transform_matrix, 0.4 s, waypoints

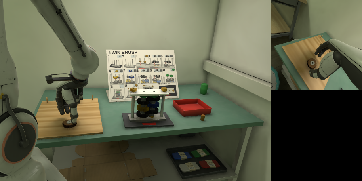R 358 293 60, 1 0 -100, 14 99 0, 74, tips 22 18 176, 34 114 177, 9 114 178, -14 57 94, -30 56 84. Base. Camera 8 -399 459, 69 63 -36, 69 -72 5
matrix: -0.991 0.137 0.008 0.358 0.137 0.991 0.003 0.293 -0.008 0.004 -1.000 0.060; gripper: 0.074; thumb: 0.022 0.018 0.176; index: 0.034 0.114 0.177; middle: 0.009 0.114 0.178; ring: -0.014 0.057 0.094; little: -0.030 0.056 0.084
base: 0.000 0.000 0.000

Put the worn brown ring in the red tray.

matrix: -0.993 0.122 0.001 0.357 0.122 0.993 0.006 0.292 0.000 0.006 -1.000 0.051; thumb: 0.022 0.020 0.176
